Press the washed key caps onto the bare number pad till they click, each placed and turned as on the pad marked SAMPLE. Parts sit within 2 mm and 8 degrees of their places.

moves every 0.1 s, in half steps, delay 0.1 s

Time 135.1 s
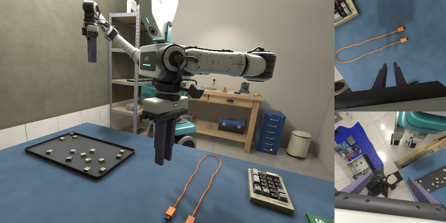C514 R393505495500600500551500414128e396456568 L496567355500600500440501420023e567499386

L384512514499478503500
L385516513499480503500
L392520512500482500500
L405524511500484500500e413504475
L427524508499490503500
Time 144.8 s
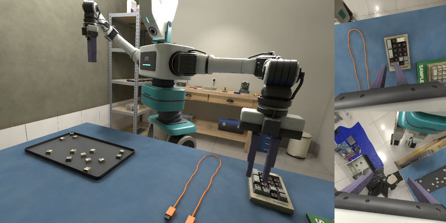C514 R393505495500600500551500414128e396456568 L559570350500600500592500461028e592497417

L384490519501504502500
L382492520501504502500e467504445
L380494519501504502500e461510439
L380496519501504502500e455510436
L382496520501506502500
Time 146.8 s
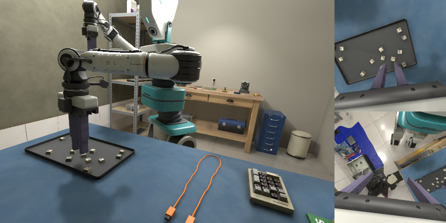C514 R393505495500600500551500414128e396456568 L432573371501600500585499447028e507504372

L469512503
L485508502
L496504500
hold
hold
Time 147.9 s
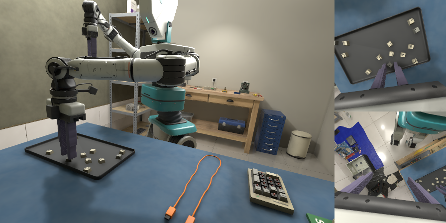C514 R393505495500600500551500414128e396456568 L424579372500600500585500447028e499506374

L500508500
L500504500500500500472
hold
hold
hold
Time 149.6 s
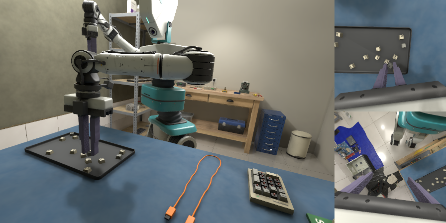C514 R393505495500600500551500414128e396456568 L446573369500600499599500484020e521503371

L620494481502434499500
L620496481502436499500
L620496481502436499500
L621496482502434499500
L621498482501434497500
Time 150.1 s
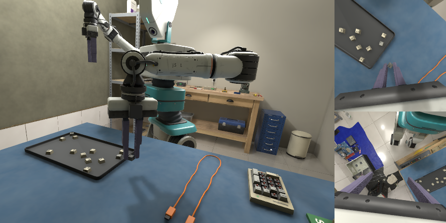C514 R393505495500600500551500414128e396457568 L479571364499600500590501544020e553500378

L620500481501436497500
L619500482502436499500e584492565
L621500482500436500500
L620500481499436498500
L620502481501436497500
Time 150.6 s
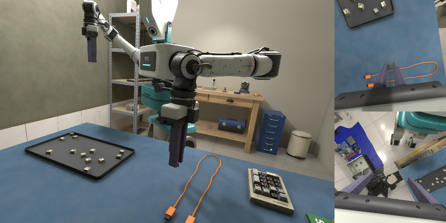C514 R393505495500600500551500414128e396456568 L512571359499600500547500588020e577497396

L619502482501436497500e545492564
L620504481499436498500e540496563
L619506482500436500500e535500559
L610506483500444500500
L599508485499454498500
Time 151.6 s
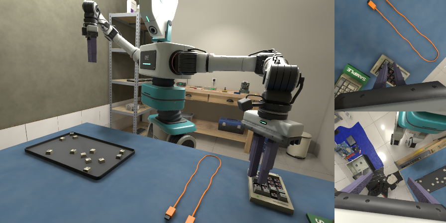C514 R393505495500600500551500414128e396456568 L564573351500600500461500592020e592494419

hold
hold
hold
hold
L501508502
L501516502
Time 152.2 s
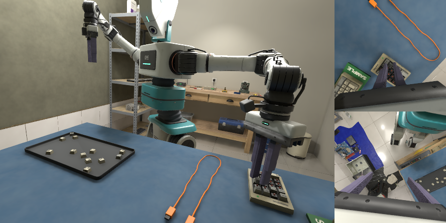C514 R393505495500600500551500414128e396455568 L565574350500600500461500592020e592494419

L501514502
L500510500500500500510
L500504500500500500505
hold
L500500500
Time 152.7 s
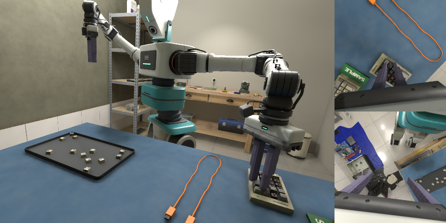C514 R393505495500600500551500414128e396455568 L565577351500600500461500592031e592495419

hold
hold
hold
L500496500
L500492500500500500481
L500494500
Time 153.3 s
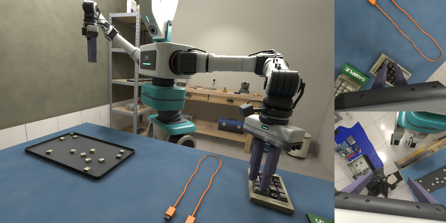C514 R393505495500600500551500414128e396455568 L565576351500600500461500592025e592494419

hold
hold
hold
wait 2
L500506500
L498512501
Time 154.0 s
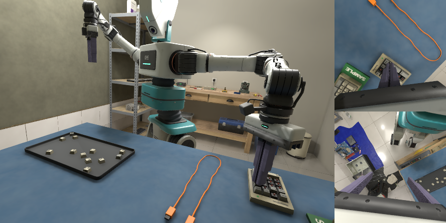C514 R393505495500600500551500414128e396455568 L565576351500600500461500592003e592494419

L500514500
L500514500
L500516500
hold
hold
L500496500
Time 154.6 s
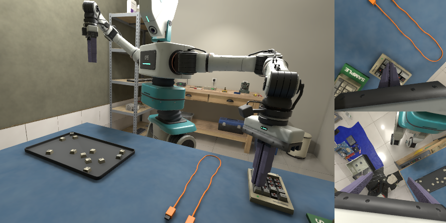C514 R392505495500600500551500414128e396455568 L565577351500600500461500592003e592494419

L496478500500500500523
L480472506500504500500
L457476515500512500500
L432480524500520500500e495502489
L412482530500526500500
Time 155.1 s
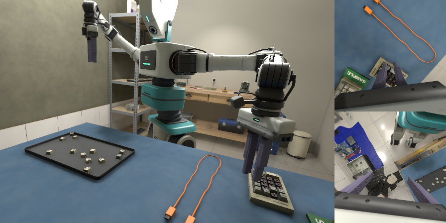C514 R393505495500600500551500414128e396456568 L558572353500600500467500594026e592493419

L397484532501530502500
L390488536503530501500
L389490537500530500500e476504454
L389492537500532500500e472510449
L390492539501532502500
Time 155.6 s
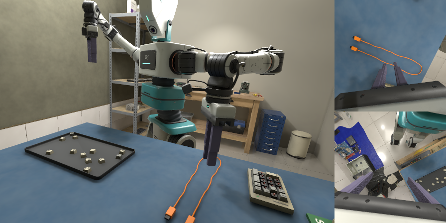C514 R393506495500600500551500414128e396455568 L530568362501600499495501600026e588493411

L389494537501532502500
L389498537503532501500
L389498537503532501500
L389498537501532502500
L389498537499532503500
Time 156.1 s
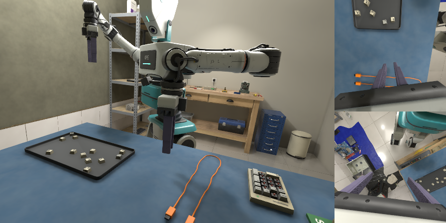C514 R393505495500600500551500414128e396455568 L499567372501600500525499597026e574495392

L389500537501532502500
L388500536501530502500
L388502536500530500500
L389504537498532501500
L389504537499532503500e383506472
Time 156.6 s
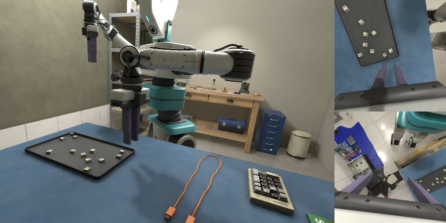C514 R393505495500600500551500414128e396455568 L468567383501600500553499585026e546499375

L389504537501532502500
L388504536501532502500
L389508537501532502500
L390510536499532503500
L390512536499532503500
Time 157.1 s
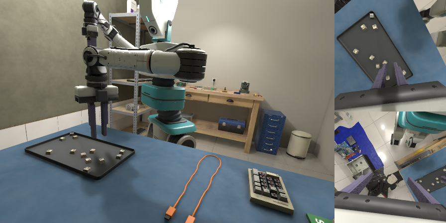C514 R393505495500600500551500414128e396455568 L438569393501600501576499565026e513502371

L388514536499530503500
L389516535499530503500
L398520534499528503500e403502545
L409520529499522503500
L428518522499516503500
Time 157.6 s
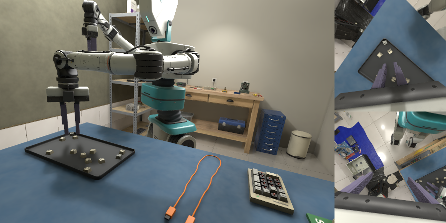C514 R393505495500600500551500414128e396455568 L409573403501600501591499542026e483504381

L450518515499510503500
L470514505
L485508502
L494504502
L497502499500500500500
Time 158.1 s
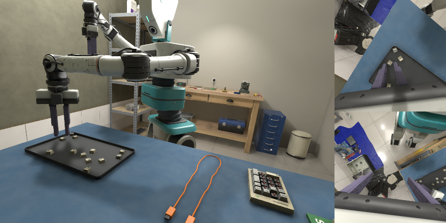C514 R393505495500600500551500414128e396455568 L399576406500600500593500536026e472506388

hold
hold
hold
L500510500
L500518500
L500520500
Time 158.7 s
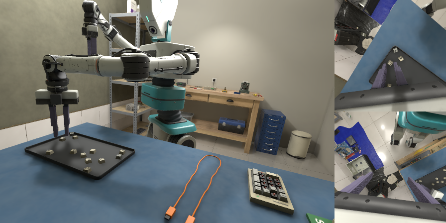C514 R393505495500600500551500414128e396455568 L399577406500600500593500536026e472506389

L500516500
L500510500
L500504500498500501474
L500502500
hold
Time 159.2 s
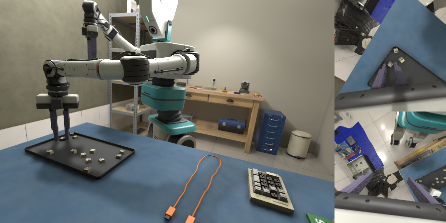C514 R393505495500600500551500414128e396455568 L399581406500600500593500536026e472508389

hold
hold
hold
L500498500
L500482500
L503468498
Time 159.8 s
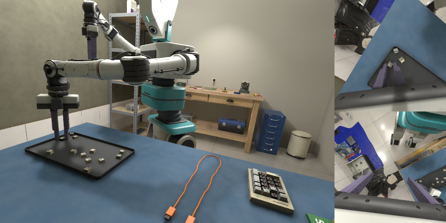C514 R393505495500600500551500414128e396455568 L399581406500600500593500536021e472508389

L522470493
L544482487
L570488477502498499500
L591488471e582490450
L605490467e597488451
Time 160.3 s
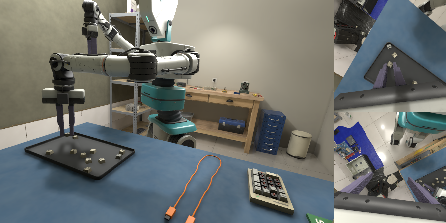C514 R393505495500600500551500414128e396455568 L408575403499600500593501537021e480506382

L611492465e605490457
L615492465
L615494465
L615496465
L614496463
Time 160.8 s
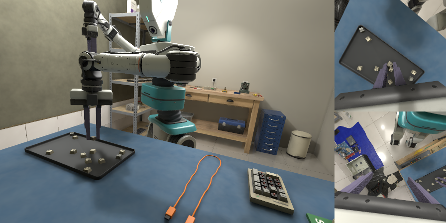C514 R393505495500600500551500414128e396456568 L437572394499600500593501537021e510503372

L614496463
L614496463
L612498464
L613500466
L615500465501498497500
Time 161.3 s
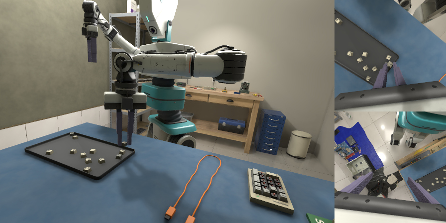C514 R393505495500600500551500414128e396456568 L468571384499600500593501537021e543500374

L614498463
L612498464
L612500464e594486570
L613500466500500500500e585490579
L612500464e574488579
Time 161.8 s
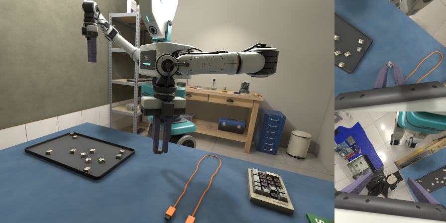C514 R393505495500600500551500414128e396455568 L499571374500600500593500538021e572495391

L612502464e559488574
L614502463e546490568
L614502463499498498500e539488565
L612502464e533494560
L612502464
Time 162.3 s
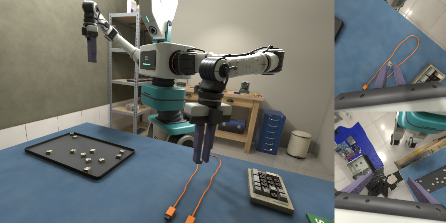C514 R393505495500600500551500414128e396456568 L531571364499600500592501538021e588492411

L612504464
L612506464
L612504464e507506519
L605506467
L592508470
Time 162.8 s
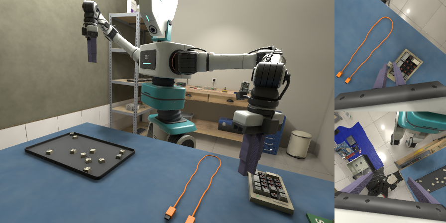C514 R393505495500600500551500414128e396455568 L561572355499600500592501538021e593492422

L572506476
L553506483
L533504489
L516502492
L505500497
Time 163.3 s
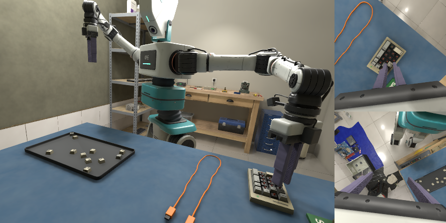C514 R393505495500600500551500414128e396455568 L580574349499600500592501539021e593493422

hold
L500500500
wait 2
L500508500500498500500
L500514500
L500512500
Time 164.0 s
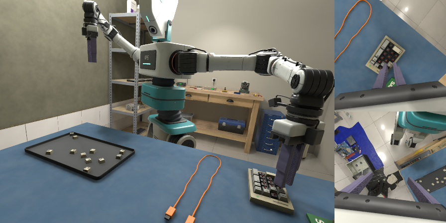C514 R393505495500600500551500414128e396455568 L580575349500600500592500539021e593493422

L500508500500500500510
L500504500500500500504
L500502500
hold
hold
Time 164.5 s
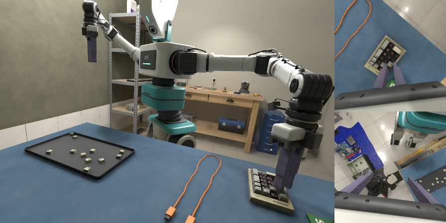C514 R393505495500600500551500414128e396455568 L580577349500600500592500539024e593494421

hold
hold
L498496504
L498492508500500500482
hold
L499498503
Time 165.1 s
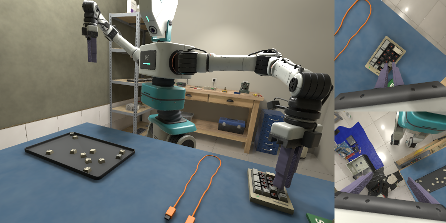C514 R393505495500600500551500414128e396455568 L580576350500600500592500539004e593493422

hold
hold
L500506500
L500512500
L499514498
L499516498
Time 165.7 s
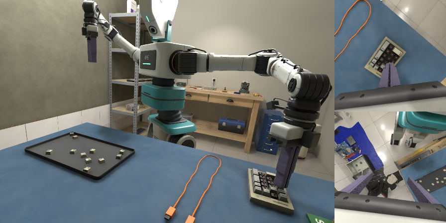C514 R393505495500600500551500414128e396455568 L580577350500600500592500539003e594493422

L499516498
hold
hold
L499496498
L496480500502500499523
L478472507500500500500e503496508
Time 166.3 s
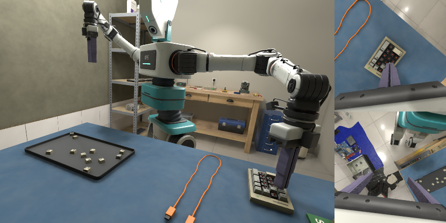C514 R393506495500600500551500414128e396455568 L580577350500600500592500539003e593493422

L457476518500502500500
L429480526500504500500
L408484534500504500500
L394484539501506502500
L387486543501506502500e494500483
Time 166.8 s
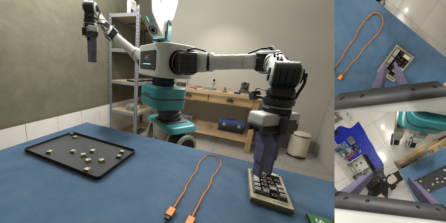C514 R393505495500600500551500414128e396455568 L565571355501600500593500537026e594491424

L385490542501506502500
L384492541501506502500
L383494543501506502500
L383494543501506502500e470506441
L385496542501506502500e462512432
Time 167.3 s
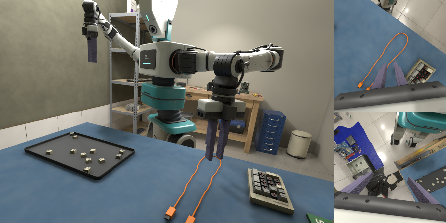C514 R393505495500600500551500414128e396455568 L534568367500600500595500532026e590490415

L385498542501506502500e452514424
L383498543501506502500e440516417
L383500543
L384500541501504502500
L385500542501506502500
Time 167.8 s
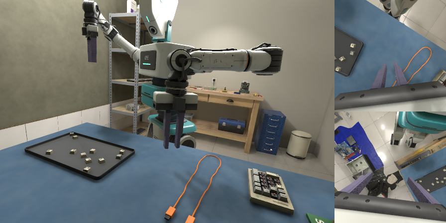C514 R393505495500600500551500414128e396455568 L502567378500600500596500527026e575494393

L385502542501506502500
L385502542500506500500
L383504543500506500500
L383506543501506502500e369518462
L385506542499506503500e374512476
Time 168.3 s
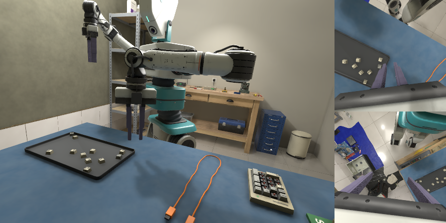C514 R393505495500600500551500414128e396455568 L470567390501600500598499522026e543501374

L385506542499506503500
L385510542501506502500
L385512542501506502500
L385514542499506503500
L386516541499506503500
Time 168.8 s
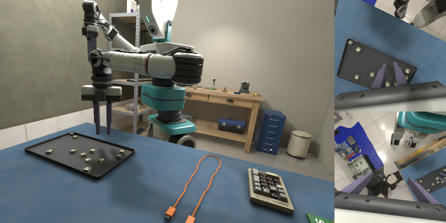C514 R393505495500600500551500414128e396455568 L439570401501600501599499517026e507505372

L394520539499506503500e400508537
L405522534499506503500e414506540
L426520525e433504536
L447518517
L468514509
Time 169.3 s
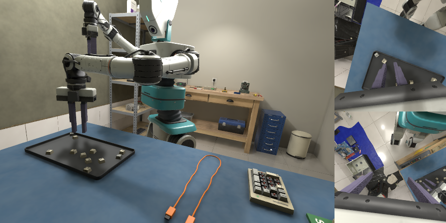C514 R393505495500600500551500414128e396455568 L412575412501600500599499512026e481507382

L483508503
L494504502
hold
hold
hold
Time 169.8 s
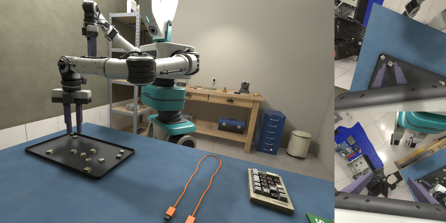C514 R393505495500600500551500414128e396456568 L407577413500600500599500512026e477508385

hold
L500510500
L501518502
L501520502
L500514500
L500510500
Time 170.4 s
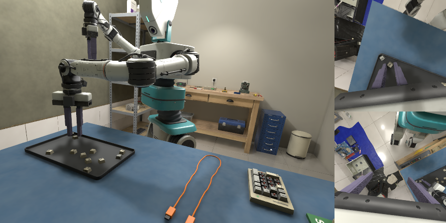C514 R393505495500600500551500414128e396456568 L407580413500600500599500512026e477510385

L500506500500500500474
hold
hold
hold
hold
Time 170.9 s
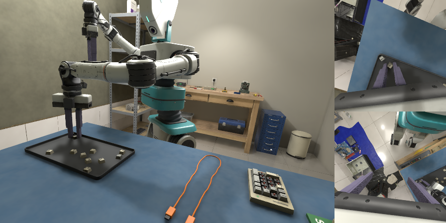C514 R393505495500600500551500414128e396456568 L407581413500600500599500512021e477510385

hold
L500498500
L500482500
L503468498500502500500
L521470492500510500500
L544480484500520500500
L569488475502534499500
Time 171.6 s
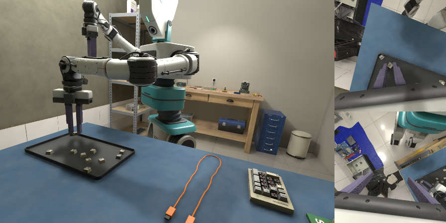C514 R393505495500600500551500414128e396456568 L409576412500600500600500509020e479508384

L590488467501546497500
L603490461501552497500
L609490459501556497500e610486464
L614492459501556497500e615482472
L614494459499556498500e617480483
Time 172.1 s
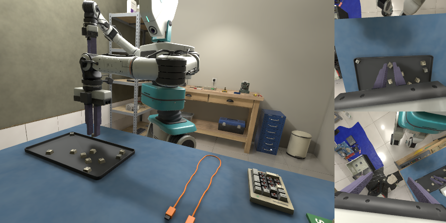C514 R393505495500600500551500414128e396456568 L434573403499600500594501467020e503506373

L614496459501558497500e623488493
L614496459501558497500e624486505
L614496459501556497500
L613496457499556498500
L613498457499556498500
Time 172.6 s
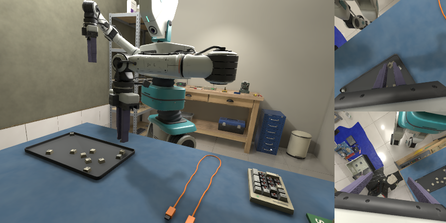C514 R393505495500600500551500414128e396456568 L464571392499600500564501423020e538501373

L614498459499558498500
L612498460501558497500
L611500458501558497500
L611500458500558500500
L614500459500556500500e584484584
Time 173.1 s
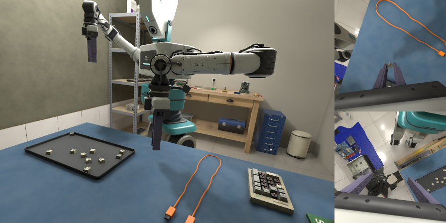C514 R393505495500600500551500414128e396456568 L495571381500600500515500401020e570495388

L614500459499556498500
L611500458499558498500
L613502457499558498500
L613502457499558498500e536494565
L613502457499558498500e528500556
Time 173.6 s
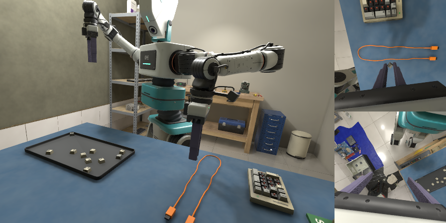C514 R393505495500600500551500414128e396455568 L526571370500600501463501407020e588490410

L611504458499558498500e520496547
L611504458499558498500e515500535
L611504458497558499500
L604506463498552501500
L592508466499542498500
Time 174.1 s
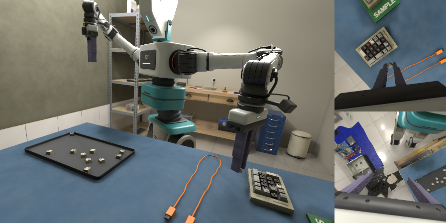C514 R393505495500600500551500414128e396455568 L557572358500600500420500440020e593490422

L572506471499528498500
L553506478499518498500
L533506489
L516504495
L505500497
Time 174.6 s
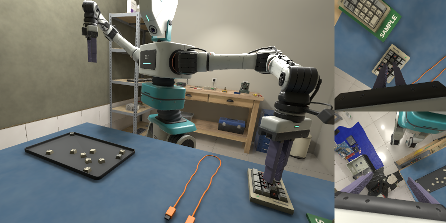C514 R393505495500600500551500414128e396455568 L575574352500600500408500460020e594491423

hold
hold
L500500500
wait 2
Re503510498 L501508502500502500500e501514502
L499516503
L499514503
